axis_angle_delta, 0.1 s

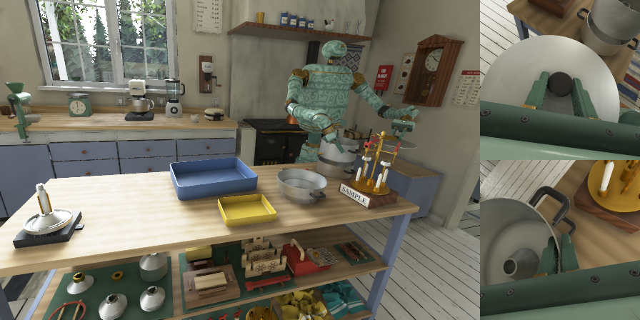R 625 -217 168, 32 56 -77, 81 -58 -8, 8. L 543 208 215, 35 -67 -66, -89 -46 -1, 35. Base. Camera 1661 -1056 529, -91 24 -35, 24 97 5

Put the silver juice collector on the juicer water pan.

right position: -0.1 0.0 -0.2; rotation: 0.58 0.81 0.02 0.8; gripper: 0.0
left position: -0.1 0.0 0.1; gripper: 2.5
base: 0.0 0.0 0.0
